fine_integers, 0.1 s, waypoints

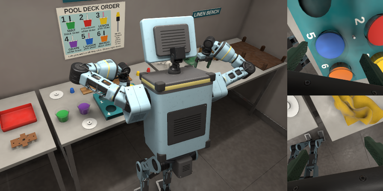R 332 -413 264, 0 0 -100, 0 -100 0, 110. L 360 196 127, 0 -1 -100, 92 -38 1, 104. Base. Camera -726 571 1086, 69 -34 -64, -38 -92 9
33235,-41320,26408,31402,18,31,11000,36024,19622,12723,26009,17405,-74,10384,0,0,0

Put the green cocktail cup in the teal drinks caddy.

33285,-41335,26324,31414,-4,8,11000,35764,32422,12632,26164,17360,-39,10983,-31,-42,2
